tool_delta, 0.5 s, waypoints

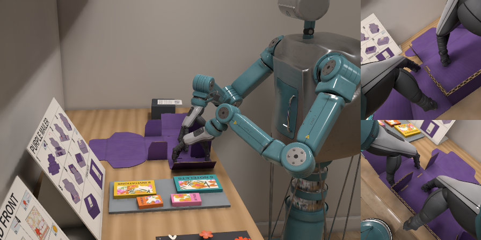R 84 587 1473, 39 92 -10, -88 34 -33, 96, tips 17 -10 123, 21 106 124, 5 107 125. L 53 610 1370, -6 98 21, 100 4 9, 96, tips 15 9 123, 21 -106 124, 4 -107 125. Base. Camera 627, 1 32 95, 100 -2 0

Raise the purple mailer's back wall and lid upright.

R497500508502499502500t497503500i500500500m499499501 L501495489500500496499t499502501i500500500m500501500 B500500500
